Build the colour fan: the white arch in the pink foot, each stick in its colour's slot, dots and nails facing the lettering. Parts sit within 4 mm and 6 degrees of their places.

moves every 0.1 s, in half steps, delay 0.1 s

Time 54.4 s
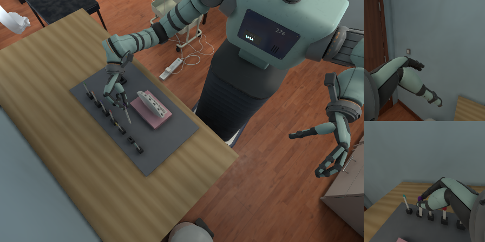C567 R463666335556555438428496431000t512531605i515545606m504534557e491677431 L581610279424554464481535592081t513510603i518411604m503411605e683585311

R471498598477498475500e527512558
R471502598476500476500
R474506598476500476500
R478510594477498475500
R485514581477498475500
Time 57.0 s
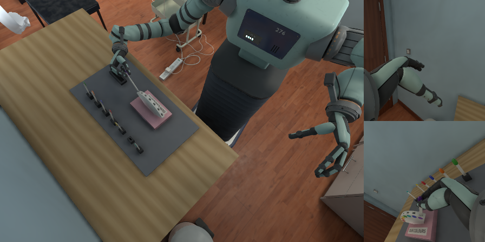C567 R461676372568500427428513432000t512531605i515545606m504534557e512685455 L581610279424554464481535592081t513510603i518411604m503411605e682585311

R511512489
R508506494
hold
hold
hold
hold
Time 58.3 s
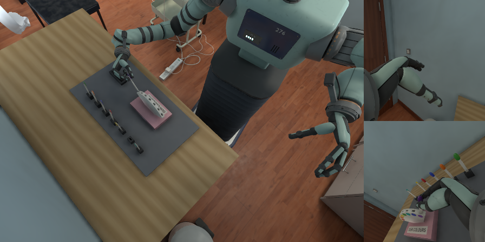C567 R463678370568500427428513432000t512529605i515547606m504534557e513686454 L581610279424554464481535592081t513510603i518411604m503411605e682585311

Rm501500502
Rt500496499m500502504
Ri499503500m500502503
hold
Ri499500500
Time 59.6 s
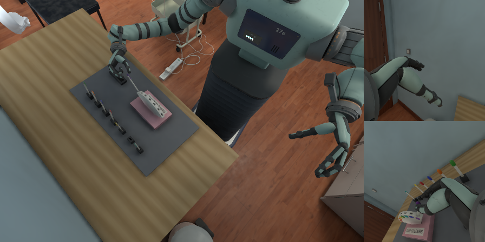C567 R457676374568504427427513432011t512523604i513556605m505536562e509683456 L581610279424554464481535592081t513510603i518411604m503411605e682585311

R409452498519498527500
R402460491519498530500
R401470490519500530500
R401482490520500531500
R407494490522500532500
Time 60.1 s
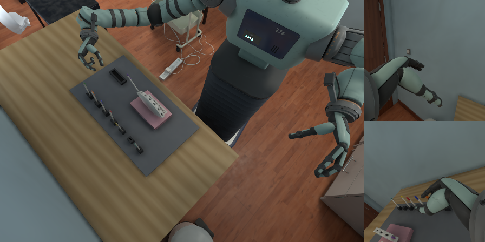C567 R432666374566531432427505432011t512523604i513556605m505536562e485668448 L581610279424554464481535592081t513510603i518411604m503411605e682585311

R425508491520500531500
R449520492517498528500
R472528492514498525500
R489528492513500521500
R500524492510502515500
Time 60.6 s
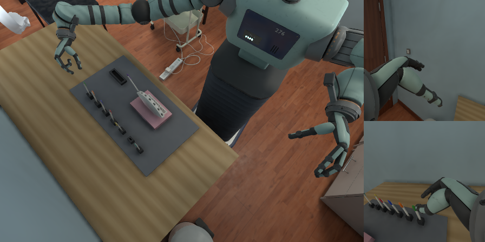C567 R413671371555558440428496430011t512523604i513556605m505536562e474655436 L581610279424554464481535592081t513510603i518411604m503411605e682585311

R507518493506500508500
hold
R504500499501500501500
hold
hold
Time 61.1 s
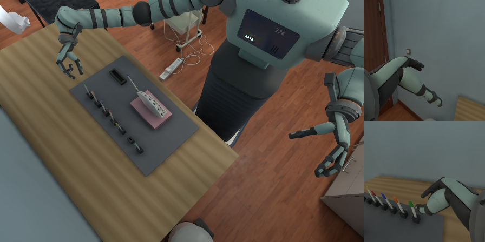C567 R413676370551565443429494430011t512523604i513556605m505536562e475657435 L581610279424554464481535592081t513510603i518411604m503411605e683585311

hold
R511506491500502500500
R520518483
R522522480500502500500
R520518480499502501500
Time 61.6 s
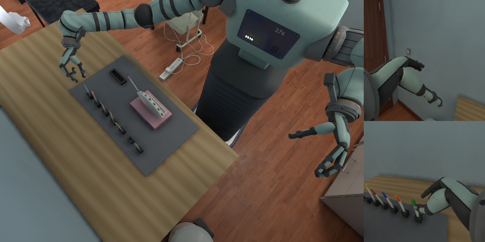C567 R416679367550565443428494431011t512523604i513556605m505536562e477660436 L581610279424554464481535592081t513510603i518411604m503411605e682585311

R517516483
R514512489500502500500
R510504493
R504498499
hold
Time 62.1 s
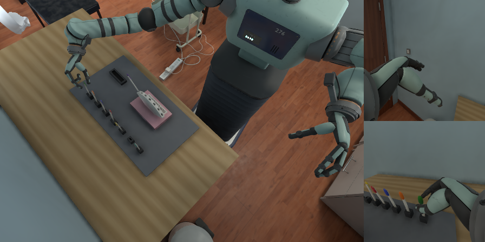C567 R419683363549565442427494432011t512523604i513556605m505536562e480664436 L581610279424554464481535592081t513510603i518411604m503411605e682585311

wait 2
Rt500504500i500495500
hold
Ri500494500
Rt500504500i500494500
Ri500494500
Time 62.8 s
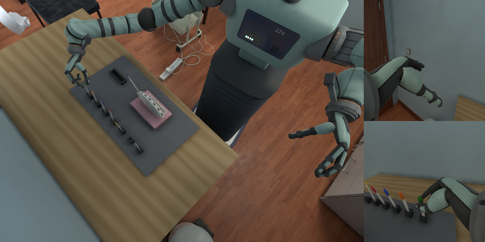C567 R419683364549565442427494432005t512527604i513551606m505537562e480664435 L581610279424554464481535592081t513510603i518411604m503411605e682585311

Rt500503500i501494500
Rt500504500i501494499
Ri501495499
Rt500501500
Rt501505498i501493498m501500499
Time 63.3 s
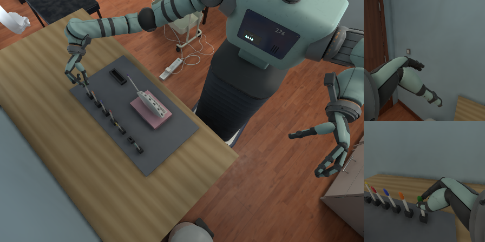C567 R419682364549565442427494432000t513529605i514545606m505537562e480664435 L581610279424554464481535592081t513510603i518411604m503411605e682585311

Rt501506497i501492497m501500497
Rt501508497i501492497
Rm500500497
Rm500500497
hold
Rm499498499
hold
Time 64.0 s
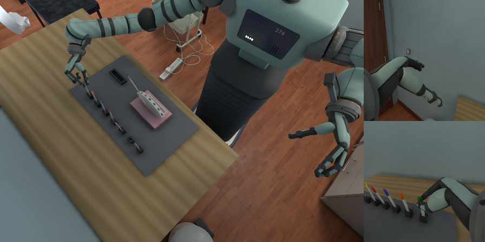C567 R419683364549565442427494432000t513529604i514544605m505536557e480664435 L581610279424554464481535592081t513510603i518411604m503411605e682585311

Rm499498499
Rm500499500
Rm500499500
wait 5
R503484503
R503472503
R504466501
R506462503
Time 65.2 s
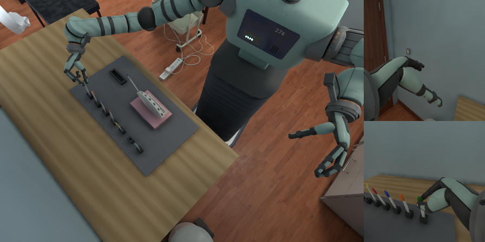C567 R419680364549565442427494432000t513530604i514544605m505534557e479663436 L581610279424554464481535592081t513510603i518411604m503411605e682585311

R514454506e499494510
R527444504e502498518
R549440495
R575440487500498497500
R592444475501498496500
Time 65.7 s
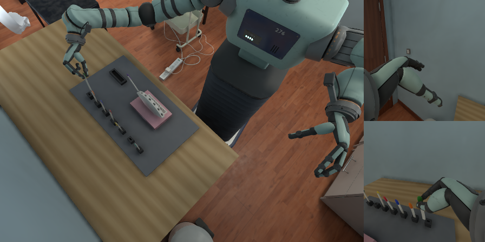C567 R425668364549565442427494432000t513530604i514544605m505534557e480663442 L581611279424554464481535592081t513510603i518411604m503411605e682585311

R597452467
R597460461500498497500e510508515
R599466459500498497500e509508506
R600470458e504504501
R601472459500500497500e500500497
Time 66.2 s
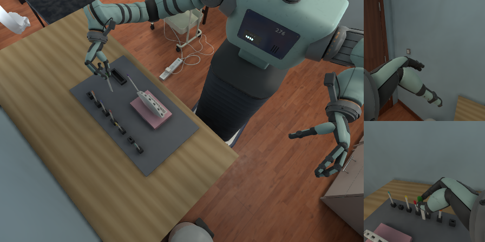C567 R450656355550565443427497432000t513530604i514544605m505534557e483664449 L581610279424554464481535592081t513510603i518411604m503411605e682585311

R599476465501498496500e497500492
R593480471e497500489
R580488481e499502493
R565494494501500499500e501504499
R547502504
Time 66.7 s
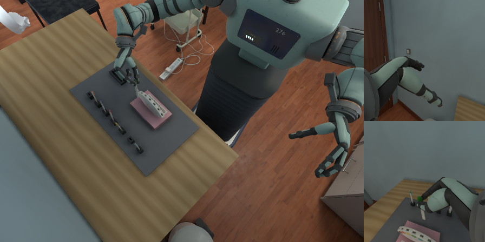C567 R476651347551565444427498431000t513530604i514544605m505534557e483664449 L581611279424554464481535592081t513510603i518411604m503411605e682585311

R530506510
R516504507
R506500503500498497500
hold
hold
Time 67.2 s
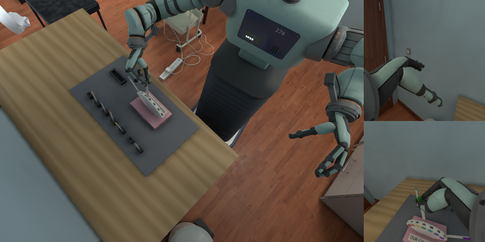C567 R483652348552565444427500431000t513530604i514544605m505534557e484666450 L581610279424554464481535592081t513510603i518411604m503411605e682585311

hold
hold
R506506506501506501500
R509514508501512501500
R507514507501512499500
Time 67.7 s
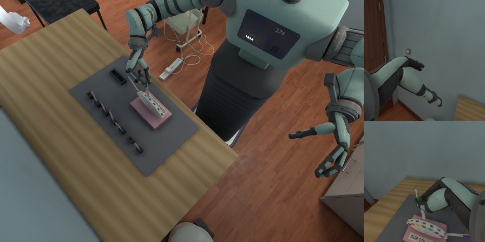C567 R483654348551565444425500433000t513530604i514544605m505534557e485666451 L581610279424554464481535592081t513510603i518411604m503411605e682585311

R504512504501510499500
R501514501500506500500
R500516500500504500500
R501520501
R503524503
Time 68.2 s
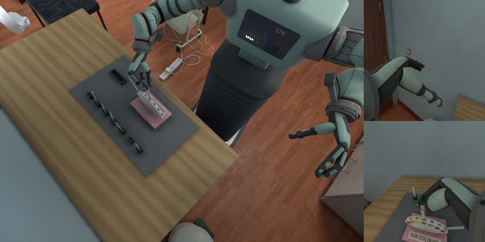C567 R484659349547565440421501439000t513530604i514544605m505534557e488669452 L581610279424554464481535592081t513510603i518411604m503411605e682585311

R501524501
R501520501e518518498
R501510501
hold
hold
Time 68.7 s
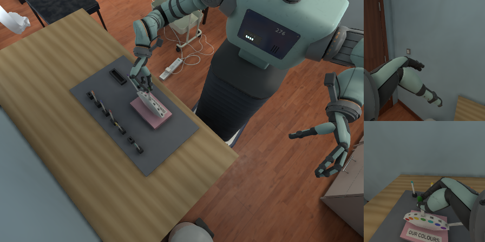C567 R484664349547565441421501439000t513530604i514544605m505534557e492673453 L581610279424554464481535592081t513510603i518411604m503411605e682585311

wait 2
Rt501504499i501496499
Rt500501500i500499500
R500498503t500499500i500501500
Rt500498500i500501500
Rt500497500i500502500
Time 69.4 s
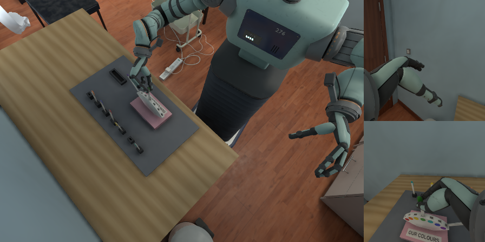C567 R484664349547565441421501439000t512528604i514545606m505534557e492673453 L581610279424554464481535592081t513510603i518411604m503411605e682585311

Rt500497500i499503500
Rt500493500i499511500m500500501
Rt500495500i499509499m501500502
Rt500498500m500502504
hold
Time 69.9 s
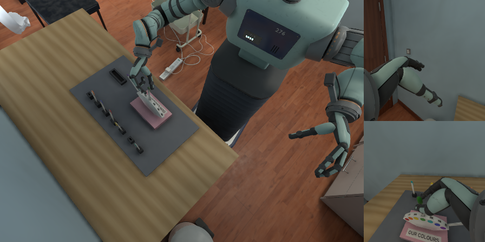C567 R484664349547565441421501439009t512522604i513553605m505534558e492673453 L581610279424554464481535592081t513510603i518411604m503411605e682585311

hold
Rm500501501
Rm500501501
hold
Rm500501501
R500492503
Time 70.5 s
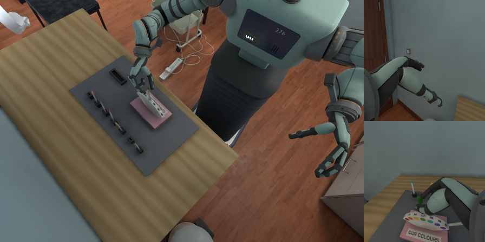C567 R484664349547565441421501439010t512523604i513555605m505536562e492673453 L581610279424554464481535592081t513510603i518411604m503411605e682585311

R496480510
R485466513
R465456510501498504500
R442456505506496508500
R421470498507494510500e460460481
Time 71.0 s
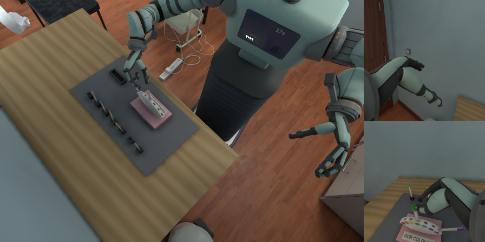C567 R478657351546567442422500438011t512523604i513555605m505537562e488668454 L581610279424554464481535592081t513510603i518411604m503411605e682585311

R407488495507494510500e470474473
R402504497507496510500e477482472
R402514500506498511500e481488470
R404524501507498513500e484492468
R412532501507496513500e487498465
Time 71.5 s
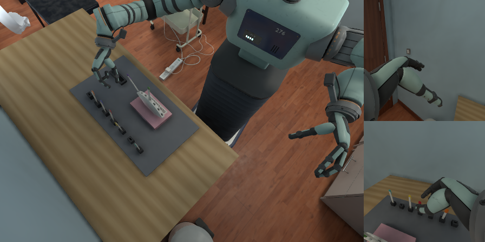C567 R451657349543575449425498434011t512523604i513555605m505537562e480660447 L581611279424554464481535592081t513510603i518411604m503411605e682585311

R424540501507496510500e493502465
R441544501507498510500
R462546499506498511500
R480544497507498510500
R496534496504498507500
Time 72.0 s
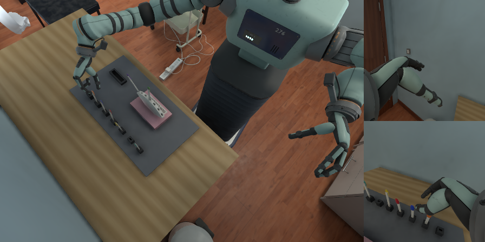C567 R434669349538581455428495431011t512523604i513555605m505537562e478661439 L581610279424554464481535592081t513510603i518411604m503411605e682585311

R504522496501498504500
hold
hold
hold
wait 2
R508510494
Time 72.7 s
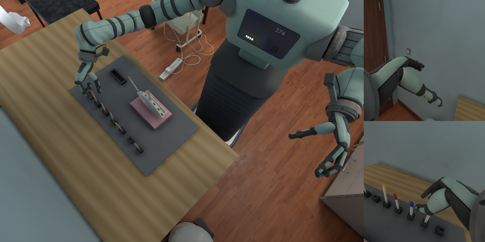C567 R434674348536583457429494430011t512523604i513555605m505537562e479663438 L581610279424554464481535592081t513510603i518411604m503411605e682585311

R513522487501500501500
R514526486
R515524487500500503500
R514522489
R510516493
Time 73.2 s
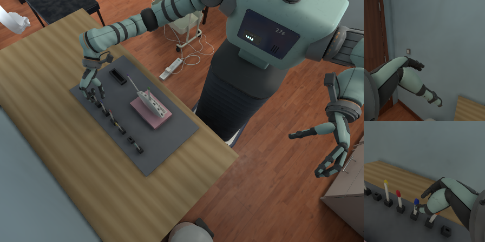C567 R437680345535583457429494430011t512523604i513555605m505537562e481666436 L581610279424554464481535592081t513510603i518411604m503411605e682585311

R507508496
hold
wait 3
Rt500504500i500497500
hold
Rt500504500
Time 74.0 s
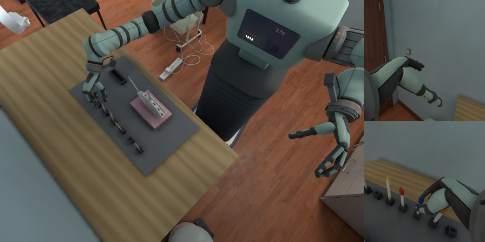C567 R438682344535583457429494430010t512523604i513555605m505537562e482667436 L581610279424554464481535592081t513510603i518411604m503411605e682585311

Rt500504500i500497500
Ri500497500
Rt500504500i500497500
R501496501t500504500i500496500
hold
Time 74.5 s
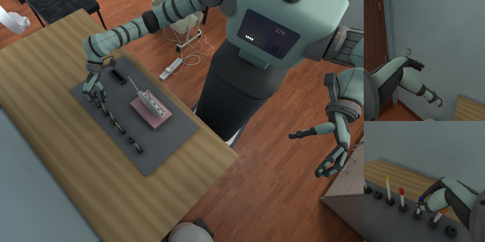C567 R438682344535583457429494430002t513529604i513551605m505537562e482667436 L581610279424554464481535592081t513510603i518411604m503411605e682585311

Rt500504500i500496500
Rt500504500i500496500
Rt500502499i500498499
Rt501506498i501494498m500500498
Rm500500497
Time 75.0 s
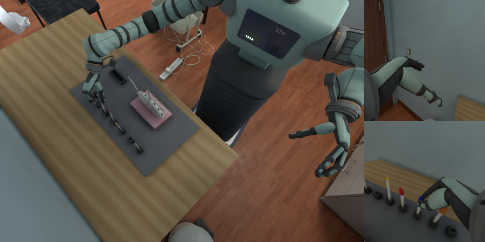C567 R438682344535583457429494430000t513532605i513548606m505537562e482667436 L581610279424554464481535592081t513510603i518411604m503411605e682585311

Rt501507498i501493498
Rm500500497
hold
Rm500500497
Rm500498500
Rm500498500
Rm500498499
Rm500498499
hold
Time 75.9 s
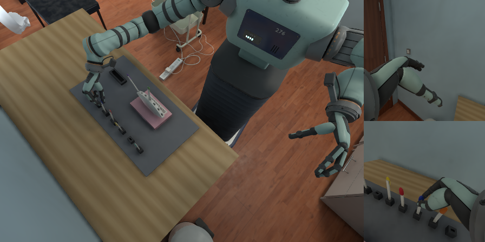C567 R438682344535583457429494430000t513532604i513547605m505535557e482667436 L581610279424554464481535592081t513510603i518411604m503411605e682585311

hold
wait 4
R501486501
R503476503
R503470503
R503466503
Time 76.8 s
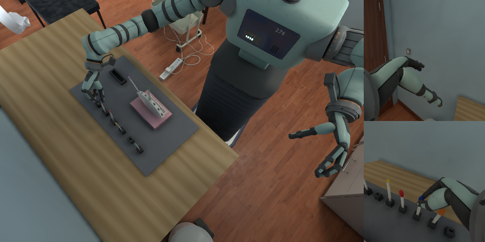C567 R438679344535583457429494430000t513532604i513547605m505534557e481666436 L581610279424554464481535592081t513510603i518411604m503411605e682585311

R506460506499500499500e493490501
R511456511497500497500e493490507
R520448525493500490500e496490524
R529444539486498483500
R539448546480498478500
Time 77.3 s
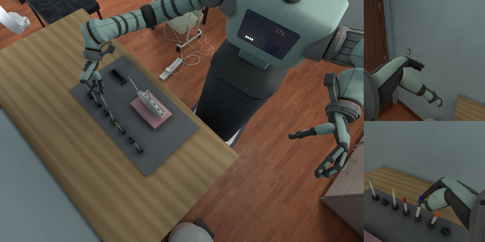C567 R441668348539580454428495430000t513533604i513547605m505534557e479663439 L581611278424554464481535592081t513510603i518411604m503411605e682585311

R547454549477498475500
R551464548477498472500
R553476543477498472500
R550488541479498473500e544532535
R544496538480498478500
